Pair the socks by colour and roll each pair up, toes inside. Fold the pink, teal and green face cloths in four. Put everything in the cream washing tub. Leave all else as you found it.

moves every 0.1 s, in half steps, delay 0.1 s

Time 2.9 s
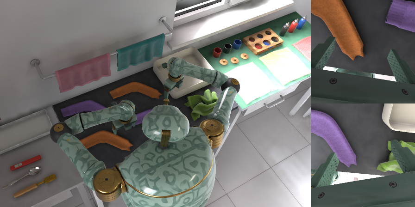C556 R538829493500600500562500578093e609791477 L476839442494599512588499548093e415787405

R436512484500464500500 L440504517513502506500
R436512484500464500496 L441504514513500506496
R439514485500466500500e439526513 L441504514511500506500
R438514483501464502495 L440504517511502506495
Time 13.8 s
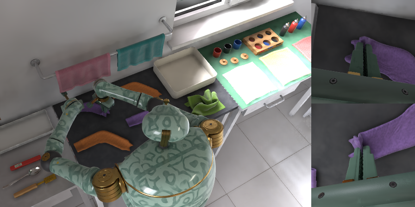C556 R449855478500600500416500554003e518807456 L402855482476582552591500542004e404810383

R538458492 L536456493
R552468491 L550466491
R563474491 L563474491
R571476490497498499500e571500556 L573478489
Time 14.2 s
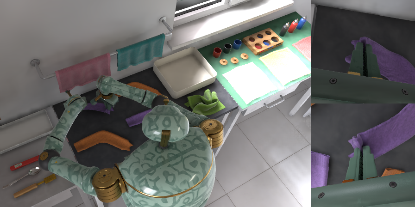C556 R456847476500600500416499554003e525810462 L409846481477582552591499542004e403807383

R577482490e579486562 L577480490498498501500
R584484489499498498500e585476560 L580484491
R584488489e583478550 L580488491
R582490490497498499500 L581490493
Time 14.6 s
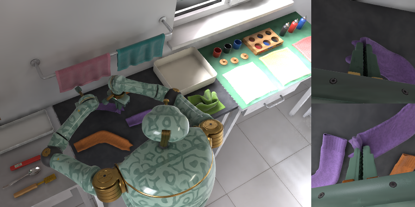C556 R471843474499600501415499553003e542809473 L425842479476582552590500543004e405807387

R583496492 L581494495
R582500496 L580498497499498498500
R581502499499498498500 L580502497
R580504497 L580504497
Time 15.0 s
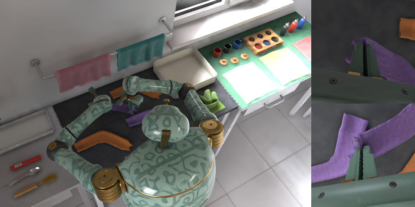C556 R488841473499600500415499552003e558807480 L442841478476582552590499543004e410807394

R582506496e576506507 L580504497e538496543
R583506498e575508501 L583504498
R582504501 L581504499
R581504499 L581504499
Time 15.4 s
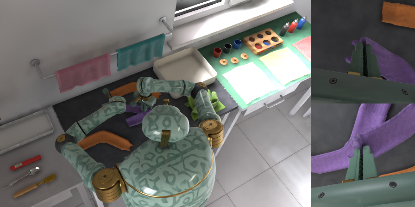C556 R505842473499600500414499552003e575808481 L459842478476582551590499544004e418807403

R580504497499498498500 L580504497500498500500
R581506499 L581504499
R581506499 L580504497
R572508498e572506477 L573508496
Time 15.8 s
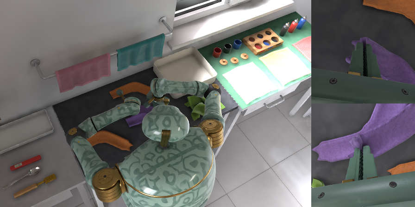C556 R522843473500600500414500551003e592807479 L476843478475582551590499544004e429807411

R564514495 L564512495
R551522493 L551520493
R538526492 L538526492
R524528491 L526530490
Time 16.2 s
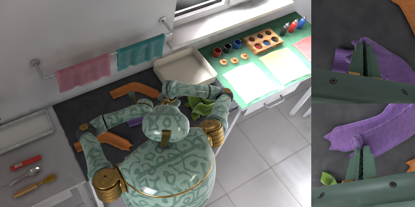C556 R535846472500600499414500551003e606809474 L489846477475582551590499544004e439808416

R515526490 L514528491500500500500
R507522491 L507522491
R504514494 L504514494
R503506497 L503506497
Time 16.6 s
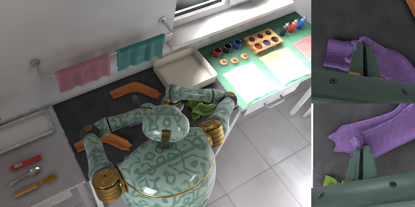C556 R539852470500600499414500551003e610812471 L493852475475582551590499544004e442811416

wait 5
L499500498
hold
hold
hold
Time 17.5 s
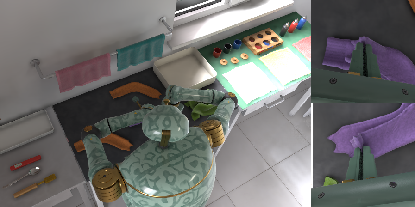C556 R539853470500600499414500551003e611812470 L494853475475582551590499544004e442812416

R499506498 L499504498
R499512496502498499500 L497510499
R499518492 L497516497501498502500
R498520490 L496518495
R498524490 L498520494
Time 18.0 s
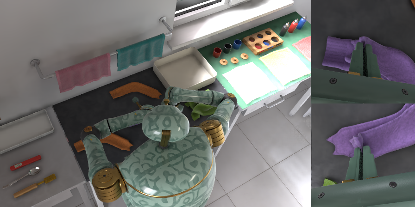C556 R539855469500600500414500551003e611814470 L493855474475582551589500545004e442813416

R499524492 L498520494
R499520492 L497518497
R500514494 L497514497
hold
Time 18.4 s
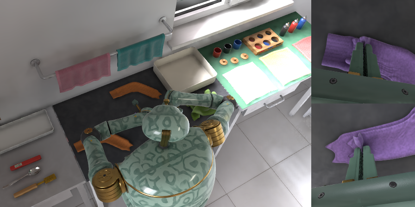C556 R539860467500600500414500550003e611817468 L492859474474582551589500545004e442815414

R499502498500500500510 L499500498501500502510
R502498499500500500506 L499500498501500502506
R504498499500500500508 L499500496500500500503
R507498495 L494498496
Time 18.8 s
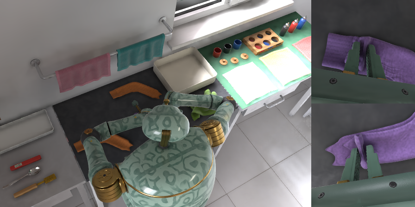C556 R539861467500600500414500550009e611818468 L492860473474582551589500545014e442816414

R509500495502500499513 L492498497500500500509
R509500495 L492498495
R509500495500500500508 L492500495500500500509
R509498495 L492500495
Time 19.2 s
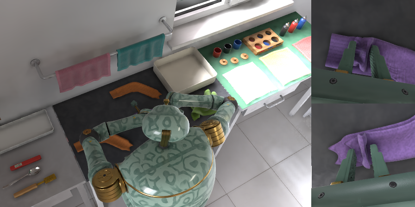C556 R540861466501600501414500551026e612817467 L491860473474582551589500545026e440816413

R509498495500500500509 L492498495500500500509
R508500493 L492498495
R508500493500498500507 L492498495500500500506
R507496495 L492496495
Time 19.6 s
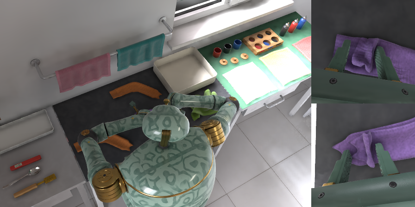C556 R542861465500600501414500551043e614816466 L489860472474582551589500545044e438816413

R506492498500500500500 L493492494
R500488500e498500501 L495484493
R496484501500500500504 L497478493500500500504
R494480502 L497474493
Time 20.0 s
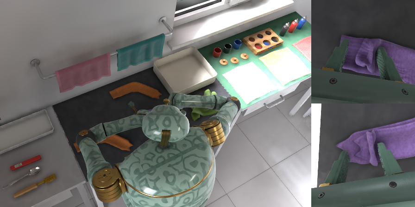C556 R543860465500600501413500550050e615816466 L487858471474582551589500545050e437815412

R494480502 L498474494
R494484500 L499478496
R494488502 L499484496
L499490496
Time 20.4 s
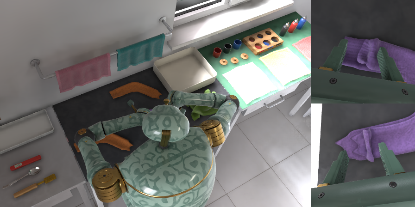C556 R542856465500600501413500550054e613814468 L487853470474582551589500545054e436813413

hold
hold
hold
hold
R498498501500502500492 L507502502498500501492
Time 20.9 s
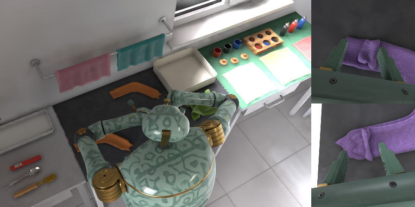C556 R541856466500600500413500550054e613814468 L487852469474582551589500545054e435812413

R496498501500504500475 L514502503498500501476
R493500505500506500500 L522504507500500500500
R490500508500506500492 L524506508500500500491
R490504508500506500500 L522512507
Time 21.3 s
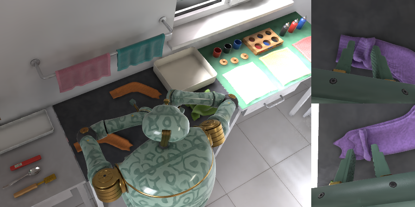C556 R540856466500600500415500553021e612814469 L490853470474582551589501545021e438812414

R494510507 L517516504
R499518503500504500500 L510522503
R500522500 L504524500
R499520498 L500522500
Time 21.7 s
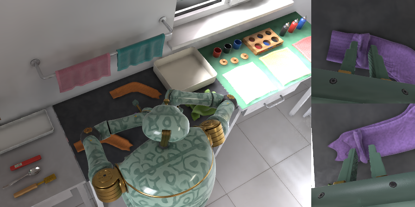C556 R539858468501600500417501555021e611815469 L493857471474582550589501545021e442814415

R499512498 L499518498
R500506500
hold
hold
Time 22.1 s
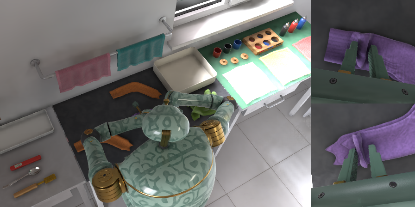C556 R539861468501600500417500555021e611817468 L493860471474582551589501545021e442816414

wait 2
L500500500
R499500498 L500502500
R499502498 L500502500
hold
R502502499 L500500500
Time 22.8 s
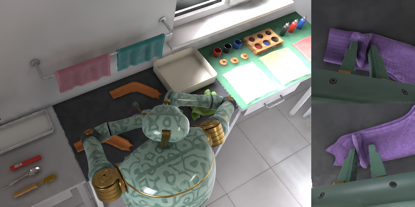C556 R539861467501600500417500555021e611817468 L493860472474582551589501545021e442816414

L498502501
hold
R502500499500500500505 L498502501500500500506
R503502497 L497500499
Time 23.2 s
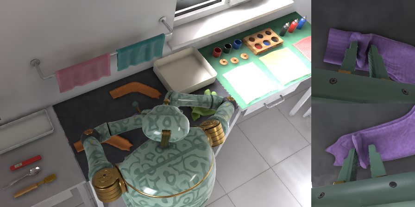C556 R539862467501600500417500555021e611818467 L493861472474582551589501545021e442817414

R505502496500500500507 L495500498500500500506
R505502496 L494500496
R505500496500500500505 L494500496502500499505
R504500494 L492500497
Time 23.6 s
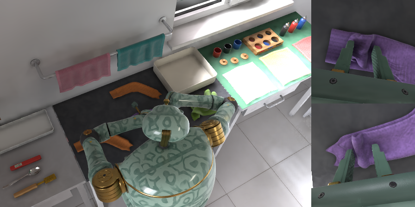C556 R540862467501600500417500555037e612818467 L492861471474582551589501545038e441817413

R504500494500500500505 L492502497500500500506
R505502496 L494502496
R507502497500500500505 L494500496500500500505
R507500495 L494500496
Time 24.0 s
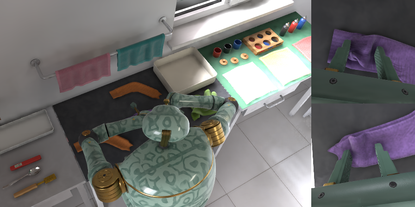C556 R541862466500600500417500555046e613817466 L490861471474582551589500545049e439817412

R505500496500500500506 L495502498500500500506
R505502496 L495502498
R505502496 L495500498
hold
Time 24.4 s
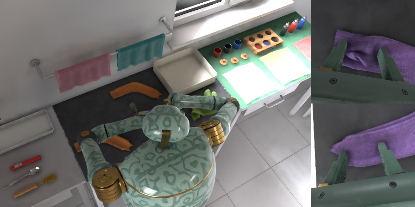C556 R542863465500600500417500555052e614817466 L489861470474582551589500545055e438817412

hold
R500500500
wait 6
R502502499
R502504499
hold
R500504500500500500493
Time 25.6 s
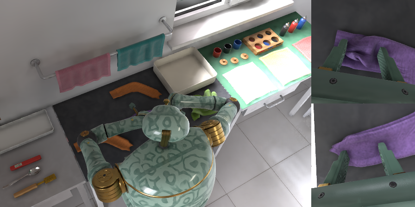C556 R542863465500600500417500555052e615817465 L489861470474582551589500545055e438817412

R498506501
R496504501500500500490
R494504502
R495506504499500498493
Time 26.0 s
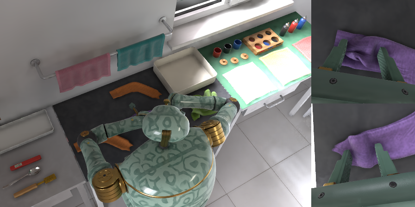C556 R542863466500600500417500555041e614817465 L489861470474582551589500545055e438817412

R493504505
R493504505500500500494
R493506505
R495506504500500500494
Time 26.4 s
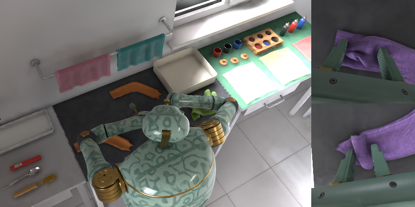C556 R540863466500600500417500555028e613818466 L489861470474582551589500545055e438817412

R495506504
R495504504500500500494
R493504505
R493506505500500500494
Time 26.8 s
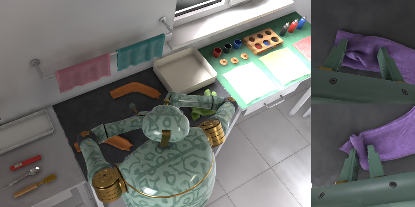C556 R539863467500600500417500555017e612818467 L489861470474582551589500545055e438817412

R493506505
R495504504500500500496
R495506504
R495506504
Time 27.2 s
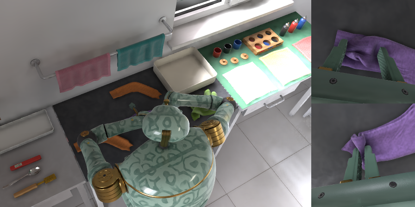C556 R538863468500600500416500555007e610818467 L489861470474582551589500545055e438817412

hold
hold
R498504501
hold
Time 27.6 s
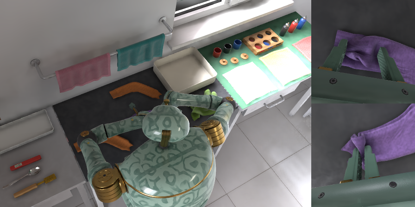C556 R538863468500600500416500555007e610818467 L489861470474582551589500545055e438817412

hold
R500506500
hold
hold
hold
R500504500
hold
R500506500
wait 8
R500504500
hold
R500506500
hold
hold
hold
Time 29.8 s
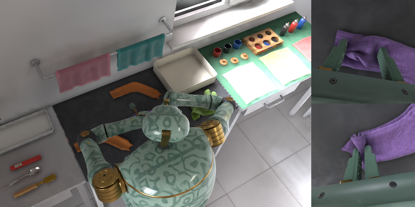C556 R538863469500600500416500555007e610818467 L489861470474582551589500545055e438817412

hold
hold
hold
hold
R500504500
hold
R500506500
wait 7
R500504500
hold
R500506500
hold
hold
hold
hold
hold
hold
R500504500
hold
R500506500
hold
hold
hold
hold
L499492498500500500497
L497484497498500501495
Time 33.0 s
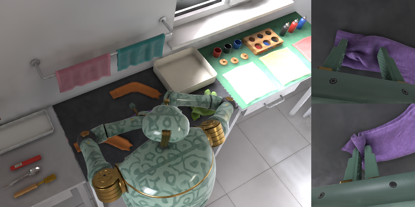C556 R538863468500600500416500555007e610818468 L489861470474582551589500545055e438817412

L494472496
L491462493500502500500
L482454486503508501500
L473452480503512503496
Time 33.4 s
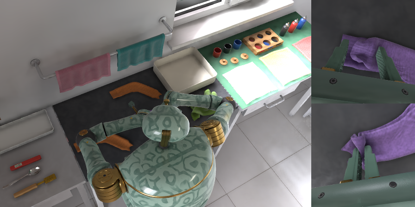C556 R538863469500600500416500555007e610818468 L488856469474582551590500544050e436814412

L468450478505512502500
L467450476505514502500
L471458479503512501500
L477470485503508501500
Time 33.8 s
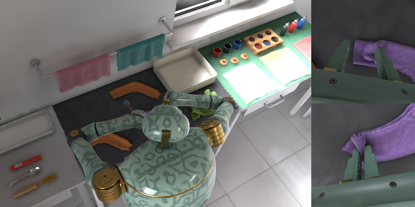C556 R538863468500600500416500555007e610818468 L482845464478580556593500536046e427810409

L489484494
hold
hold
hold
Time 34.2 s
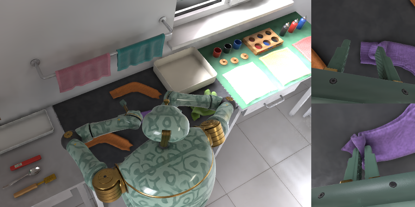C556 R538863468500600500416500555007e610818468 L479841462480579558595500532046e423807407

hold
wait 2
L503504497497500497500
L509512490491500488500e492494497
L514520482488496479500e487490494
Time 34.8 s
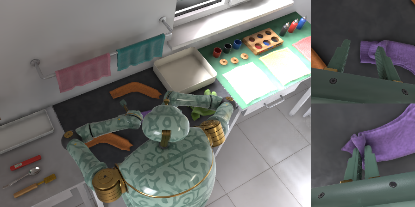C556 R538863468500600500416500555007e610818468 L479842462481580557595499533046e423807407

L520524475483494472500e485488493
L530524467478492464500e483486489
L539522462473488457500e480482488
L545516455470484449500e477480485
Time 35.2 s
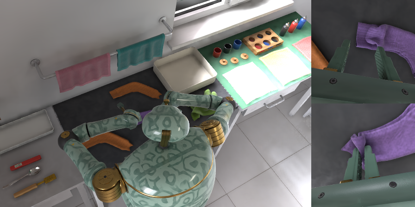C556 R538863469500600500416500555007e610818468 L484846456498589545591483538046e420805405

L552506452465480443500e472478483
L559490454462476435500e471474479
L562474461463470431500e470474477
L561454470464466428500e468474474
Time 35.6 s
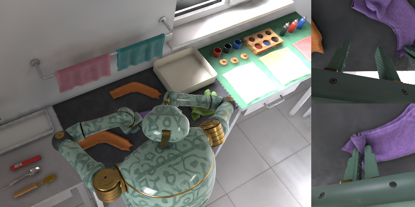C556 R538863469500600500416500555007e610818468 L496847447531592525571460558046e415800402

L558434484463462424500e470474473
L551416500464458424500e471474470
L539404517467454425500e474476471
L525396531467452425500e473476470
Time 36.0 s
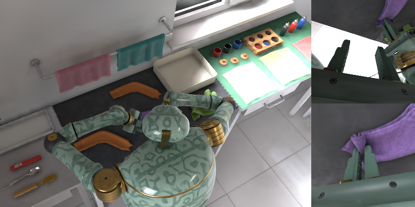C556 R538863468500600500416500555007e610818467 L507833445569570519526452584046e409795397

L506394545470452428500e476478471
L491394555476452432500e478480470
L477402558478454438500e480484471
L466412556483458444500e484486474
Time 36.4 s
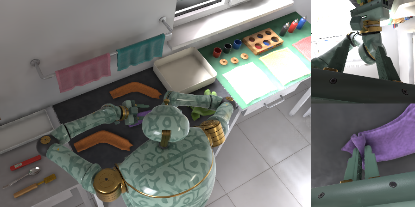C556 R538863469500600500416500555007e610818467 L508811454587535535475470592046e404789391

L459424554485462450500e485488478
L456436547489468459500
L461450538492474467500
L470466527495480476500
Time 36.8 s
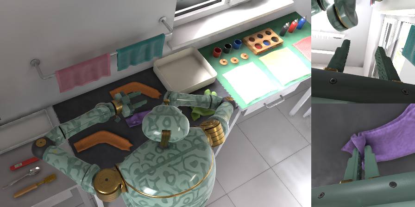C556 R538863469500600500416500555007e610818468 L499796464583512555446493584046e401786387

L480482516497488486500
L490490508497494493500
hold
hold
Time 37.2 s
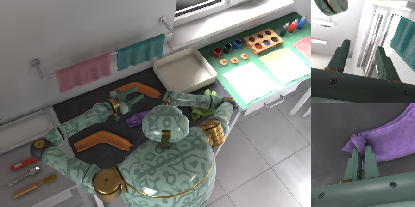C556 R538863468500600500416500555007e610818468 L496792467579505561439501579046e400785385

hold
R500502500
hold
hold
L502500499
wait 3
R500498500
R498492501
R498486501
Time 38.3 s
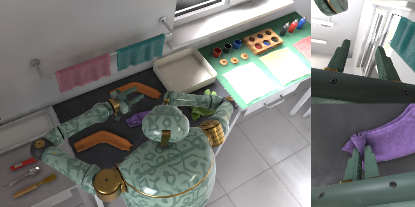C556 R537862469500600500416500555007e610818468 L496792467579505561439500579046e400785385

R497478499
R498470501
R494464502499502498500
R491458504
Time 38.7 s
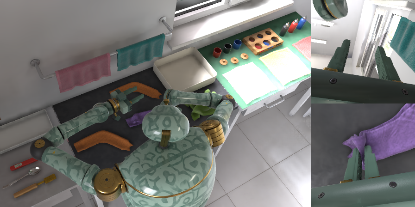C556 R537858469500600500416500555007e609816470 L496792468579505561439500579046e400785385

R484452508500504500500
R478444510498506501500
R473438513498508501500
R469434514500508500500
